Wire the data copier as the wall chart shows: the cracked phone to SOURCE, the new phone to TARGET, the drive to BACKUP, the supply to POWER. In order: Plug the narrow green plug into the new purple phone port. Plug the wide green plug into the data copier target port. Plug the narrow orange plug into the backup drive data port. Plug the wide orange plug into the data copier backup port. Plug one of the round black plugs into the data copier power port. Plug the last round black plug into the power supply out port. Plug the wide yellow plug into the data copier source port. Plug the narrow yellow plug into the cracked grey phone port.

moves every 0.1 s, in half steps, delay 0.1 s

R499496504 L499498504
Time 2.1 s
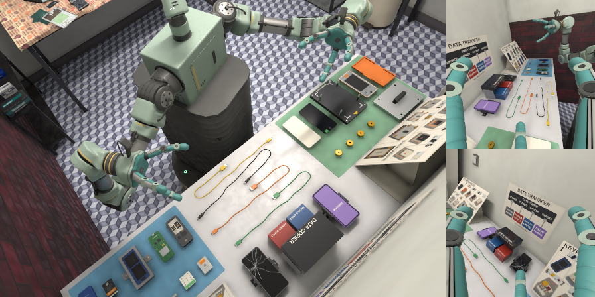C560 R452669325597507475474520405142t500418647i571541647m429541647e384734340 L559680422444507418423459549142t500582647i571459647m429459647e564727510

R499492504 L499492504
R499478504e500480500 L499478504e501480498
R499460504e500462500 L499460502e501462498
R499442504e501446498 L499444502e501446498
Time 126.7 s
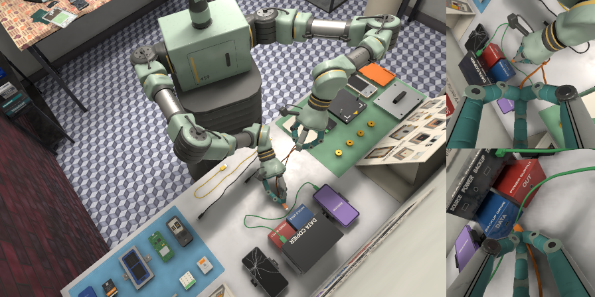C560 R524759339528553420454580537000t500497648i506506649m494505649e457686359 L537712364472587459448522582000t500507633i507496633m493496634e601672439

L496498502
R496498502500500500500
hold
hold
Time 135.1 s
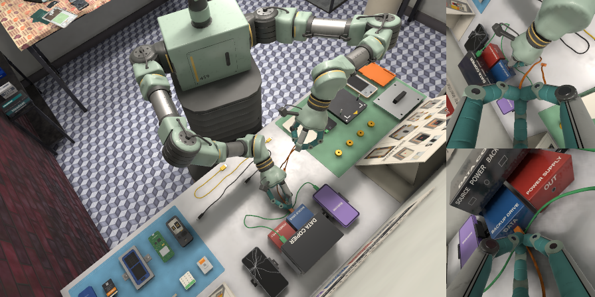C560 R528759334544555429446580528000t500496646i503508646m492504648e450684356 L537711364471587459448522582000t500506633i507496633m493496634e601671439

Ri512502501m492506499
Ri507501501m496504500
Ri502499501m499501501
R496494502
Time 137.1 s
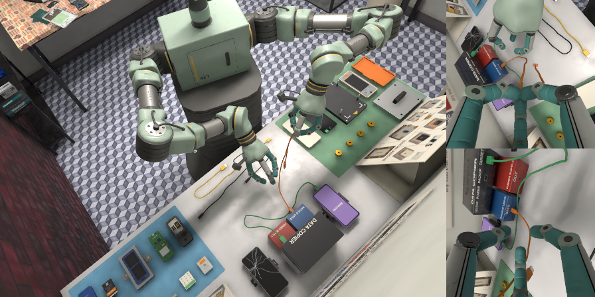C560 R513739352542571443478569569032t500476647i521512647m479512647e435666353 L537709376472586459447522582000t500507633i507496633m493496634e604669447

R474474533528526478500
R477474533528528478500
R481476533528528478500 L496498502
R482478531530528479500
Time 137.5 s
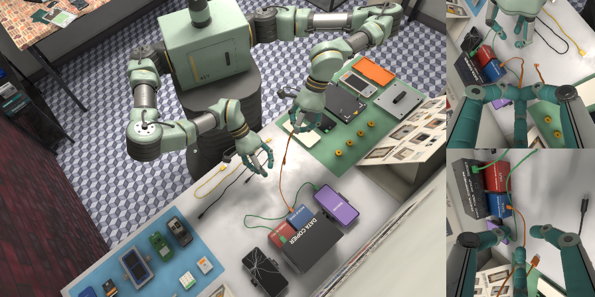C560 R508735358543575449500556583032t500476647i521512647m479512647e430664352 L537708378471586459448522582000t500507633i507496633m493496634e604669449

R484480533530526479500
R487482532529526480500
R490484531529528480500
R492486531529528480500
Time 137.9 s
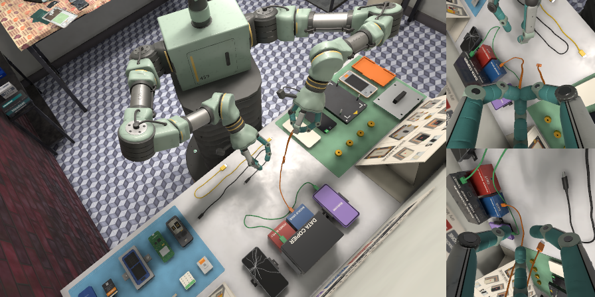C560 R506731364545578456521539590032t500476647i521512647m479512647e426663352 L537709378471586459448522582000t500507633i507496633m493496634e604669449

R493488529529528480500
R495490527531528482500
R496492526531528482500
R498492525531528482500
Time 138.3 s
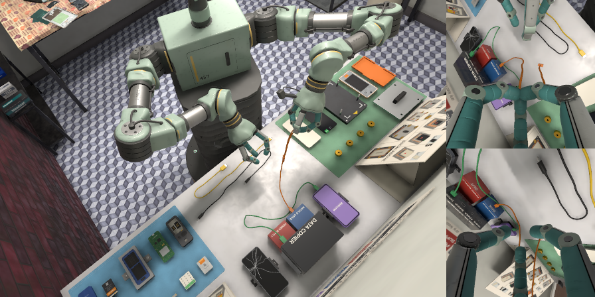C560 R505730369547580462540519590032t500476647i521512647m479512647e424663351 L537709378471586459448522582000t500507633i507496633m493496634e604669449

R500496526531528482500
R501496524530528483500
R502498523530528483500
R504500519531528484500
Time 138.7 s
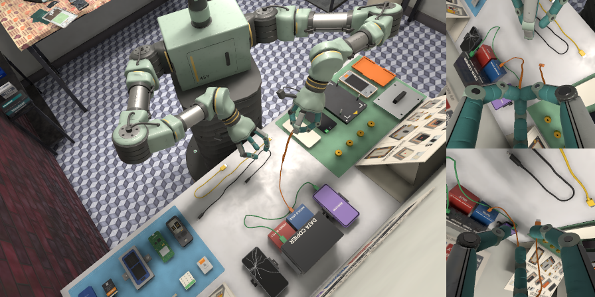C560 R505729374550581469557497582032t500476647i521512647m479512647e422665351 L537709378471587459448522582000t500507633i507496633m493496634e604669449

R505500518531528484500
R506502516531528484500
R506502516531528484500
R509502513531530484500
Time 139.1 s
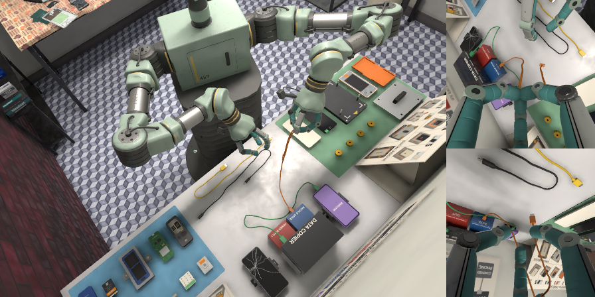C560 R507729377552582476569476569032t500476647i521512647m479512647e421668350 L537709378471587459448522582000t500507633i507496633m493496634e604669449

R509502513531530484500
R510502511532528487500
R508502510532528487500
R506502509532528487500
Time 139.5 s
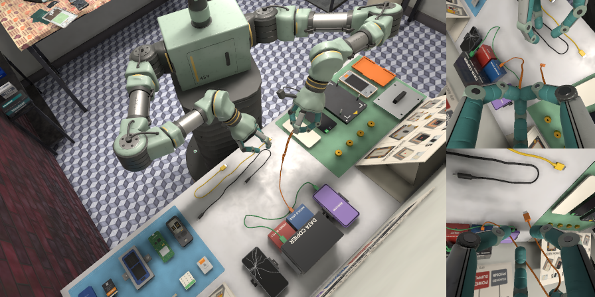C560 R509730379556581482577458549032t500476647i521512647m479512647e420673349 L537709378471587459448522582000t500507633i507496633m493496634e604669449

R505504508532530487500
R505504508532528487500
R504504505534528488500
R502506504534528488500
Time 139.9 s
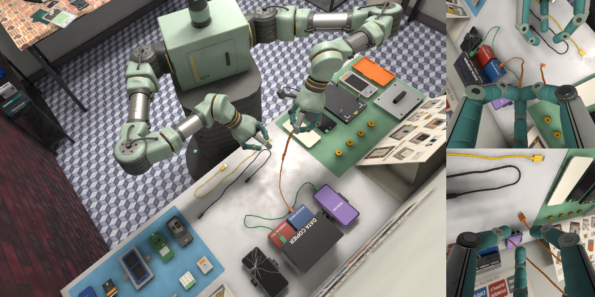C560 R510731381559580488579444524032t500476647i521512647m479512647e418679349 L537709378471587459448522582000t500507633i507496633m493496634e604669449

R501504503534528488500
R498504503530526490500
R498502503519516493500
hold
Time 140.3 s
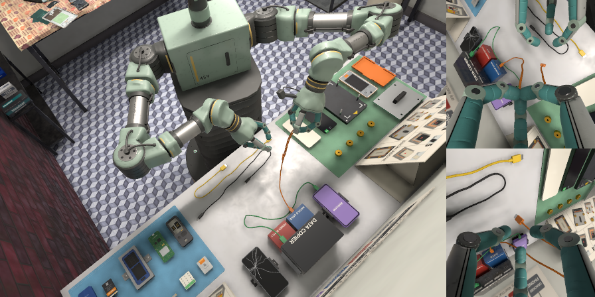C560 R511732381563577494577437498032t500476647i521512647m479512647e414685349 L537709378471587459448522582000t500507633i507496633m493496634e604669449

hold
R499496502500500500500
hold
hold
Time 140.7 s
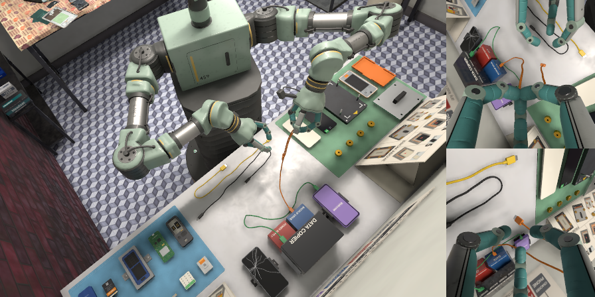C560 R511733381564577494576436493032t500476647i521512647m479512647e414687349 L537709378471586459448522582000t500507633i507496633m493496634e604669449

R510520499494506501500
R523542493489512502500
R533556493486516503500
R537550490487514501500
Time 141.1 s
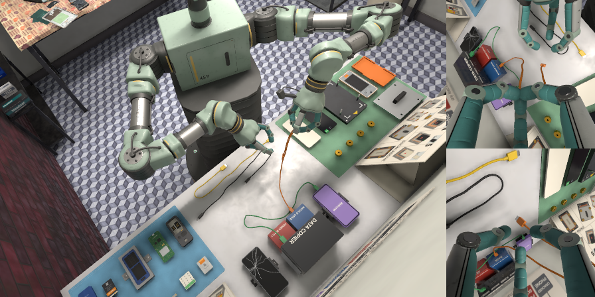C560 R514737380563577489577436493032t500476647i521512647m479512647e417689349 L537709378472587459448522582000t500507633i507496633m493496634e604669449

R536540492490510501500
R536530492
R535520494
R534514495
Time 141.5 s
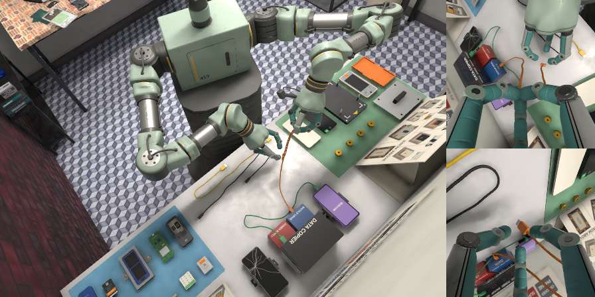C560 R521745378561577481577437492032t500476647i521512647m479512647e426695350 L537709378471587459448522582000t500507633i507496633m493496634e604669449

R531508496
R525504497
R515500498
hold
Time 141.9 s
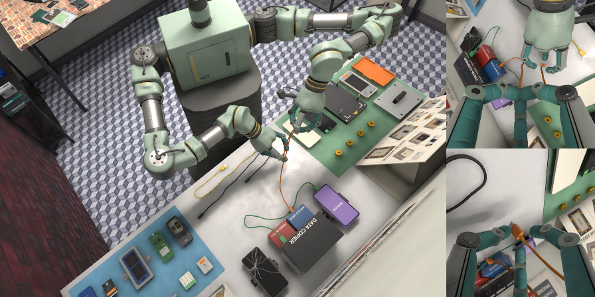C560 R527747377561577481577437492032t500476647i521512647m479512647e431697351 L537709378471587459448522582000t500507633i507496633m493496634e604669449

hold
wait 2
Rt500504500i496498500m505498500
R499496502t500505500i495497500m505497500
Rt500505500m505497500
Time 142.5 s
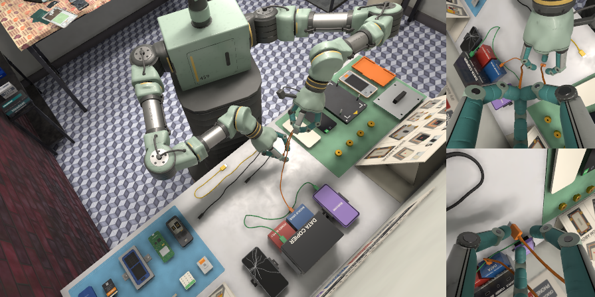C560 R527747377561577481577436492031t500476647i520512647m479512647e432697351 L537709378471587459448522582000t500507633i507496633m493496634e604669448

Rt500505500i495497500m505497500
Rt500505500i495497500m505497500
Rt500505500i495497500m505497500
Rt500505500i495497499m506497499
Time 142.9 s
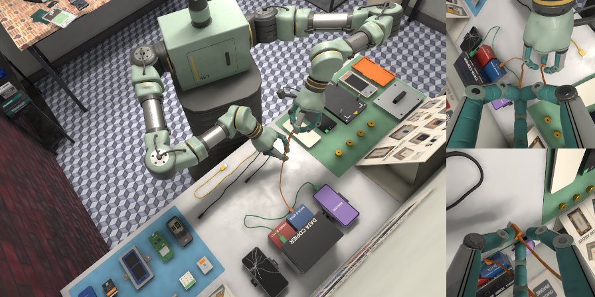C560 R527747377561577481577436492018t500483647i515508647m486508647e432697351 L537709378471587459448522582000t500507633i507496633m493496634e604669449

Rt500505500i495497499m506497499
Rt500505500i495497500m505497500
Rt500505500i496498500m504497500
Rt500505500i495497500m505497500
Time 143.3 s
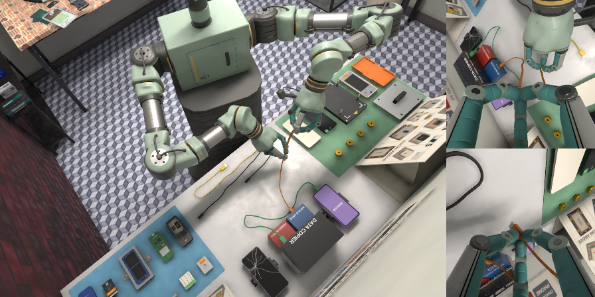C560 R527747377561577481577436492005t500489647i509505647m492505647e432697351 L537709378471587459448522582000t500507633i507496633m493496634e604669449

Rt500501500i494497499m506497499
Ri493497499m507496499
Rt500499499i492496498m507496498
Rt500505498i492496496m508496496
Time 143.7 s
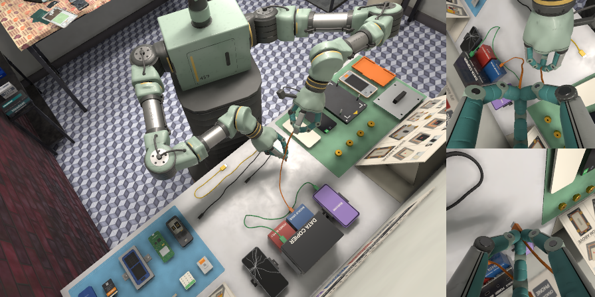C560 R527747377561577481577436492001t500490647i508504649m493503649e432697351 L537709378471587459448522582000t500507633i507496633m493496634e604669449

Rt500510496i488494492m512494492
Ri487494492m514494492
Rt500507497i489496494m511496493
R497498501497500501500 Lt500488491m516509486
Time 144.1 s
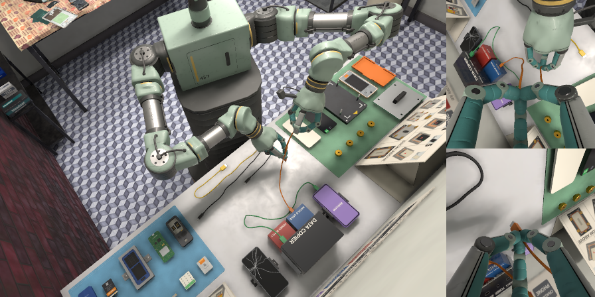C560 R527747377561577481577436492000t500493647i506502648m493502648e432697351 L537709378471586459448522582000t500507633i507496633m493496634e604669449

R496498500487490501500 L497498501t500488490i484510486m516510485
R494496498476480501500 L496500500
R490496496467472503500 L492502497
R489494495465470504500 L490506494
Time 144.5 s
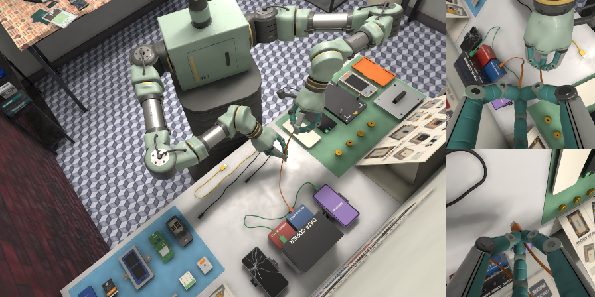C560 R527747377562576479577437500000t500493646i506503648m493503648e432697351 L537709378471586459448522582000t500507633i507496633m493496634e604669448

R484492492464470505500 L488508493
R481492488464470508500 L489510491
R478490486464472508500 L488512490t500495494i491506491m509506490
R475490484464472508500 L486514489t500508497i504498496m496498496
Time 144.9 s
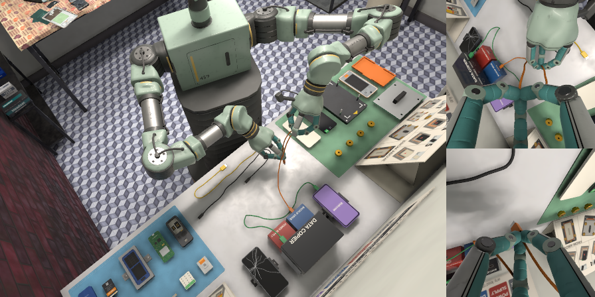C560 R525746375564573475577442528000t500493646i506503648m493503648e430694351 L535711376471587459448522582000t500507633i507496633m493496634e604670446

R473490483464472508500 L484516488t500516501i513493499m487493499
R470488481463474510500 L484516488t500518502i515491500m485491500
R469488478462474511500 L485514486t500512501m488492502
R469488478462474511500 L487514487i506496501m495496501
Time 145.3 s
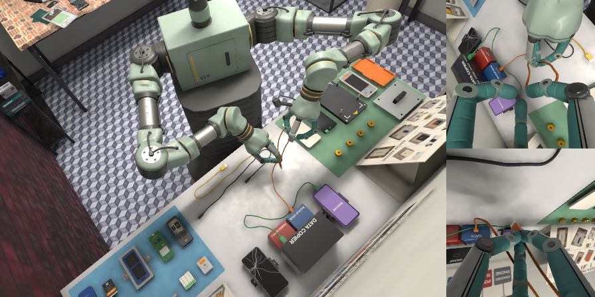C560 R521744371565570470572455553000t500493646i506503648m493503648e426690350 L533714374471587459448522582021t500520633i515491631m484491632e603671443

R468488475464474512500 L488514490t500500499i502499501
R468488472464476512500 L488514490
R468490468463476514500 L489510491
R471492463463476514500 L490508494
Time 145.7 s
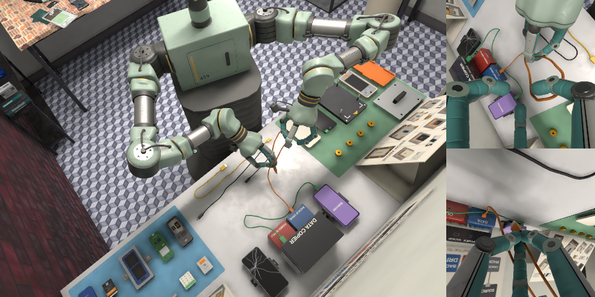C560 R515742367565567464565475572000t500493646i506503648m493503648e422684349 L531717371471587459448522582033t500524633i521488633m479487633e602673440

R476492459463476517500 L492506495
R480494454463476517500 L494502498
R483494452463478517500 L496490507
R485498448463478517500 L498478515
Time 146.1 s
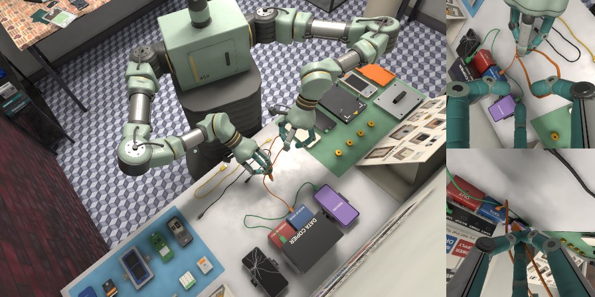C560 R511741359565564459554499584000t500493646i506503648m493503648e417679349 L530718370471587459448522582033t500524633i521488633m479487633e601674438

R488498448465478518500 L499470521
R490500444464478520500 L499470521
R495500445464478520500 L499470521
R498502444463480521500 L500472519t500495500i496502500m504503500
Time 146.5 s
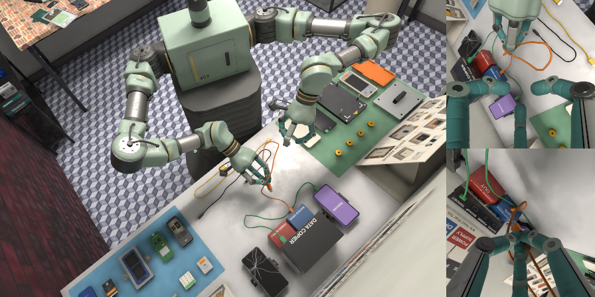C560 R509741349564562454541524588000t500493646i506503648m493503648e415675349 L530715373471586459448522582033t500524633i521488633m479487633e602671440

R500504443464480522500 L500478514t500494500
R502504444464480522500 Li495503500m504503500
R505504447466480524500 Lt500496500i495503500m505503500
R509504449466480524500 Lt500501499i498501499m502501499
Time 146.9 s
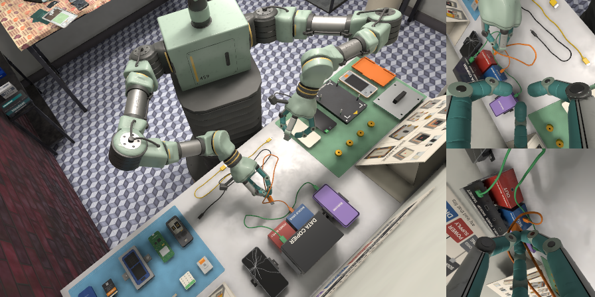C560 R510742338562559448524548584000t500493646i506503648m493503648e416671349 L531711375471586459447522582024t500519633i518490633m483490633e602669442

R512504451465482525500e525498502 Lt500497497i494503496m506504496
R513504454465482525500e517512499 Lt500500499i497501498m502501498
R517506459467482526500e520520498 Lt500495498i492504496m507504496
R517504461467482526500e528506501 Lt500492496i489506493m510506493
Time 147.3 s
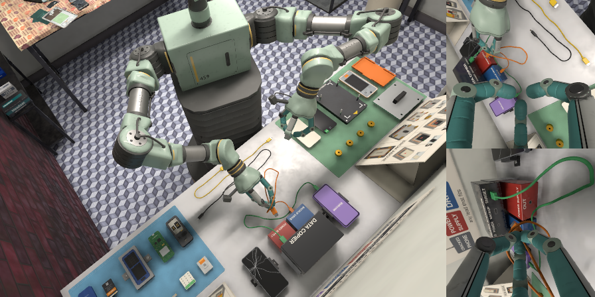C560 R512744329560557443506568573000t500493646i506503648m493503648e421670350 L531711375471587459448522582015t500517631i513492630m487493630e602669442

R520504465467482529500e532510501 Lt500500501i501500501m500500501
R521502471467482529500e534508503 L496498502t500502503i506497504m495497504
R521500475467484529500e528518501 Li507496505
R519500477468484527500e531512503 Lt500502502
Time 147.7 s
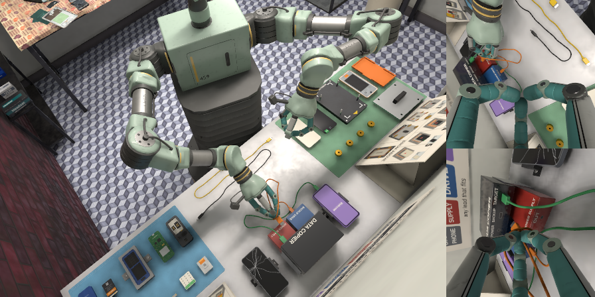C560 R516745322557555438485580558000t500493646i506503648m493503648e426671350 L531711375471586459448522582009t500514631i510494630m490495629e602669442

R518500478471486527500e527512503
R518498478476486523500e522512502
R511496486486492515500e518510502
R504498493493496507500e509508501
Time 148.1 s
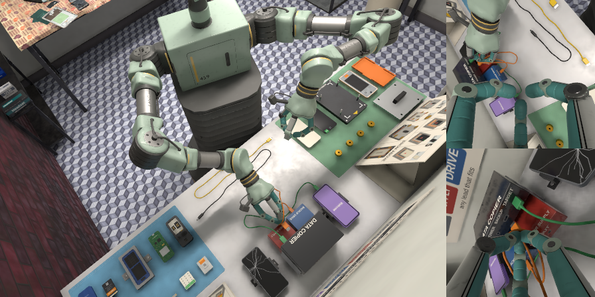C560 R520745318554552434466585540000t500493646i506503648m493503648e431673351 L530711375471587459448522582016t500516633i514492632m486492632e602669442

hold
hold
hold
hold
hold
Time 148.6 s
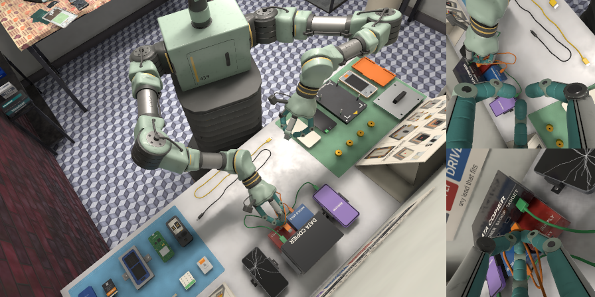C560 R520745317553552433463585537000t500493646i506503648m493503648e431674351 L530711375471586459448522582016t500516633i514492632m486492632e602669442

R501496498496500500500
R506496499490498501500
R509496496490498501500
R508496495490498501500
R505496492
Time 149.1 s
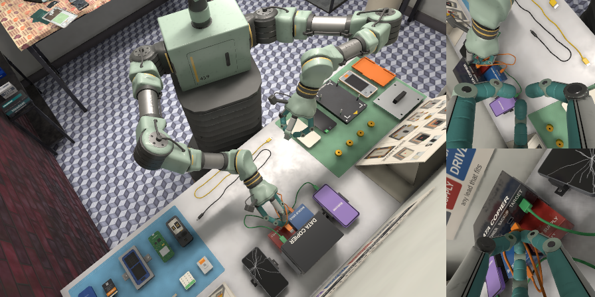C560 R522745316554549431462587533000t500493646i506503648m493503648e433675351 L530711375471587459448522582016t500516633i514492632m486492632e602669442

R504498493
R504496493
R504496493
R504496493
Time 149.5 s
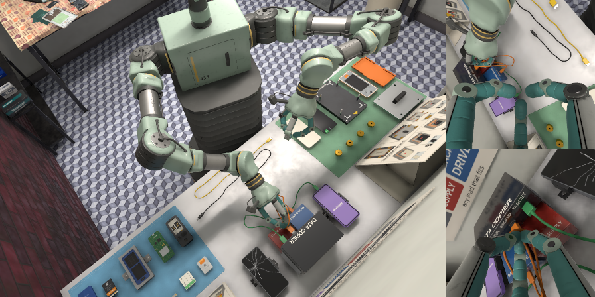C560 R523745314554548431462587531000t500494646i506503648m493503648e434676351 L530711375471587459448522582016t500516633i514492632m486492632e602669442

R505496492
hold
hold
hold
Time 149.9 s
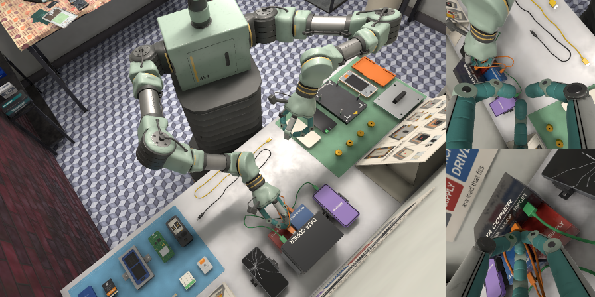C560 R523745314554548431462587531000t500494646i505504648m493503648e434676351 L530711375472586459448522582016t500516633i514492632m486492632e602669442

R504496493
R506494490
R507494488
R509494486
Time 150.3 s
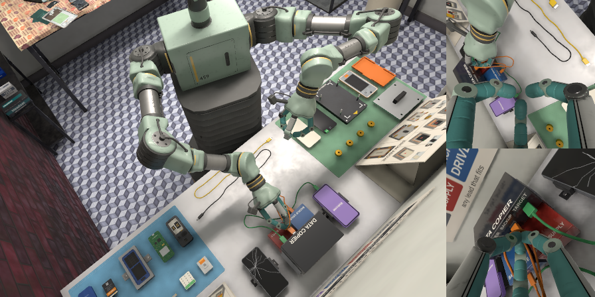C560 R524745314554549431461587531000t500495646i505505648m493504648e435676351 L530711375472587459448522582016t500516633i514492632m486492632e602669442

R510492485
R510492485
hold
hold
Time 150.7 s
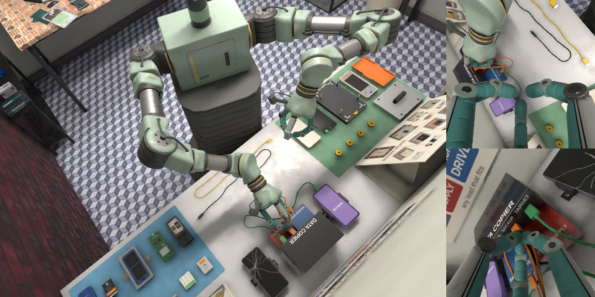C560 R525745313554549431461587531000t500495646i504505648m493504649e435676351 L530711375472586459448522582016t500516633i514492632m486492632e602669442

hold
R500496496
R496498502
R495498504t500500499i496495496m507496495
Rt500493500i504500498m499501497
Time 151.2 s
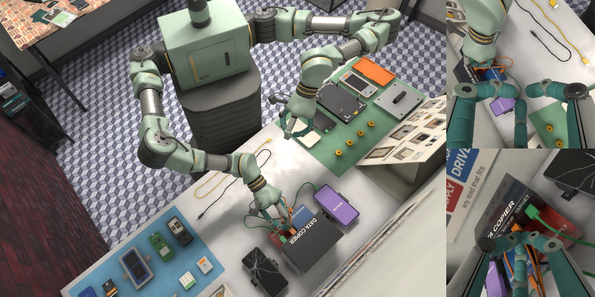C560 R525745313554549431461587531000t500495646i504505648m493504648e435676351 L530711375471587459448522582016t500516633i514492632m486492632e602669442

R496496502t500489501i509503499m493504498
Rt500489501i510504500m493505499
Rt500491501i509505500m493505499
Rt500493501i509505501m496503500
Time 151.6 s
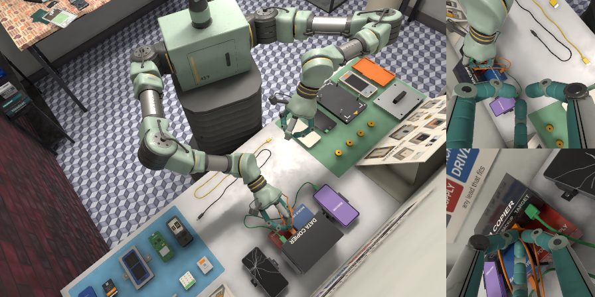C560 R525745313554548431462587531009t500487646i510506645m488506646e435676351 L531711375471587459447522582016t500516633i514492632m486492632e602669442

Rt500495501m499501500
R497496501t500498500i504502501
R495488504503500502500t500506498i493496498m507496497
R492478509506500506500t500510496i489493495m511494494
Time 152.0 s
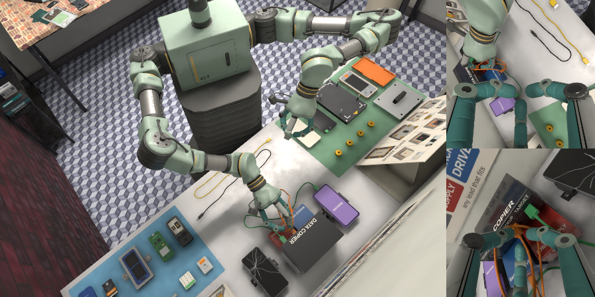C560 R524745313554548431462587531020t500481646i515509645m485509646e435676351 L530711375471586459448522582016t500516633i514492632m486492632e602669442

R487466513511500509500t500505498i493496497m506496496e493462503
R483464520512500510500t500495501i505502501m495503501e486458503
R481462523516500512500t500487503i513508504m487508504e485452505
R478462527517502511500i513507504m488507504e492444509
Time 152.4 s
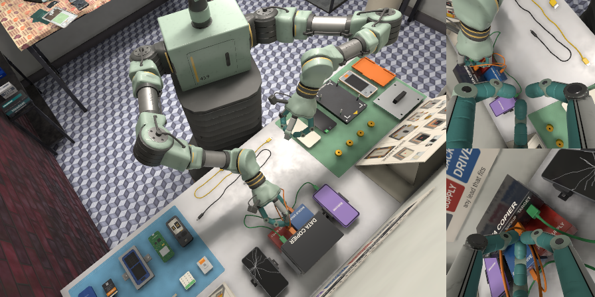C560 R522741315551554433458583535006t500487644i508505643m491505642e433670352 L530711375471586459448522582016t500516633i514492632m486492632e602669442

R470464536519510503500
R461468546524522492500
R455472552526530486500m498501501
R455472552526532481500
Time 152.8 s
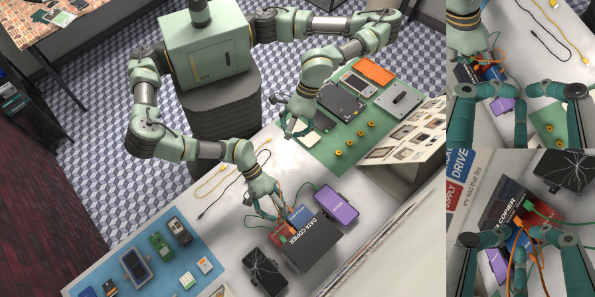C560 R518735321546563438458578547031t500476646i521512646m480511646e430661353 L530711375471586459448522582016t500516633i514492632m486492632e602669442

R457472549526532481500
R460474548526532481500
R461474546527534484500
R462478545527534484500
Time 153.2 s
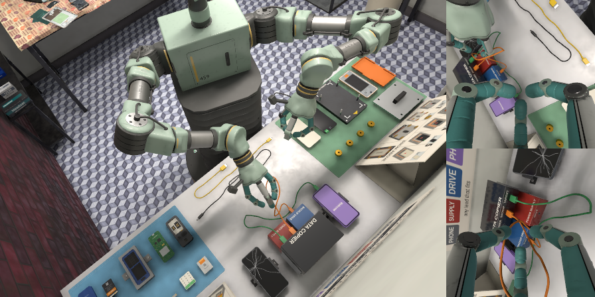C560 R510731329542568440478572566032t500476646i521512646m479512647e425656354 L530711375471587459448522582016t500516633i514492632m486492632e602669442

R463478540527534484500
R460480536525532483500
R457480530526532481500
R457482527526532481500
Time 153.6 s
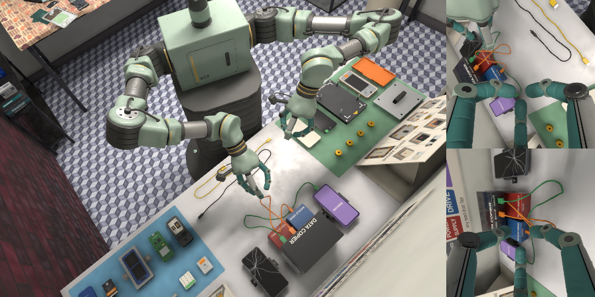C560 R503727337537574443501561579032t500476646i521512646m479512647e421651355 L530711375471586459448522582016t500516633i514492632m486492632e602669442

R456482522528532482500
R453484518527532484500
R452486512527532484500
R451488507528532482500
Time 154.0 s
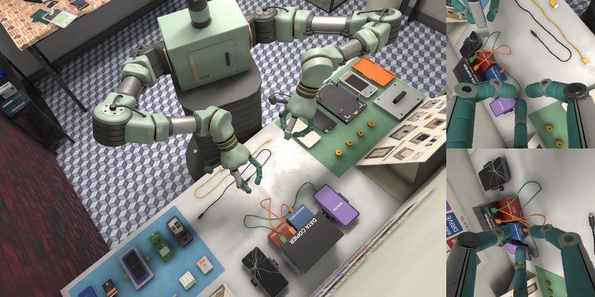C560 R496725341535579449523546586032t500476646i521512646m479512647e414648356 L530711375471587459448522582016t500516633i514492632m486492632e602669442

R450488504528532482500
R450490501528532482500
R450492497528530482500
R449494494528530482500 L493498500501500498500t500499500
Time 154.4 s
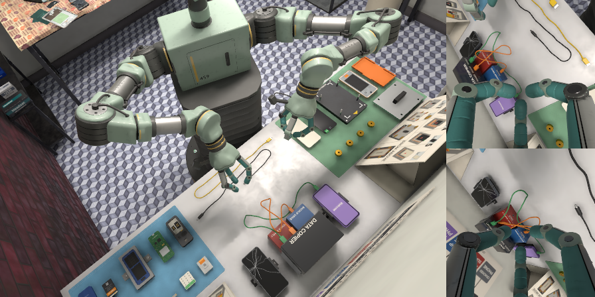C560 R487723342534583456545527585032t500476646i521512646m479512647e403647357 L530711375471586459448522582016t500516633i514492632m486492632e602669442

R450496490526530481500 L460496491512492496500t500497498i497502498m503502498
R451496488528532482500 L424498482523484493500t500499499i500500501m500500501
R451498483528532482500 L396508474531478489500t500497498i497502498m504502498
R451500481528530482500 L387524473532478487500t500495497i494504496m506503496
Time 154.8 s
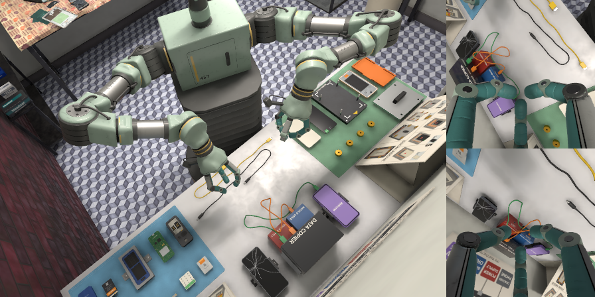C560 R479722341536586464562507578032t500476646i521512646m479512647e390650358 L525711374474589463445518581013t500514632i512493632m487493631e598665434

R452502482528530482500 L390542475529480488500t500500501i500500501m500500501
R457500482528530482500 L395556479526482488500t500502502i502499502
R461500480528530482500 L401564480524484489500
R466500479529530480500 L406570481522486488500m498499501
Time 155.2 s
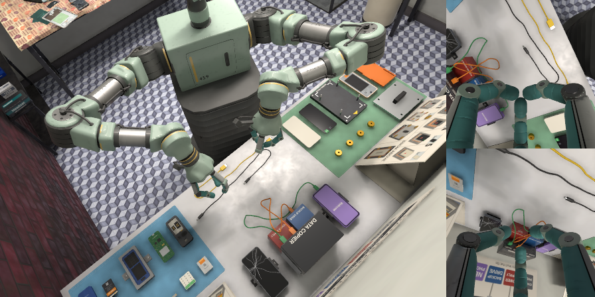C560 R470723337539588472576486564032t500476646i521512646m479512647e379654361 L506718369486597478435507576009t500513632i511494632m489494631e578655411

R467502477529530480500 L416574480519488488500
R469502478529528480500 L425578483518488490500e405544430
R471504479529528480500 L444580488514490492500
R474502481529528480500 L458582492511492493500
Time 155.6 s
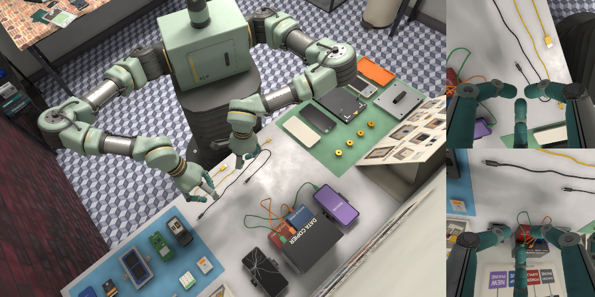C560 R464724333545587480583467545032t500476646i521512646m479512647e371659363 L490732365494599491430503571013t500514632i513493632m487493633e558658395

R479502484529528480500 L473584495509494494500
R481504485529528480500 L476584497508496495500
R484506488529526480500 L482578498505496496500
R486506489530526479500 L484566499504498498500
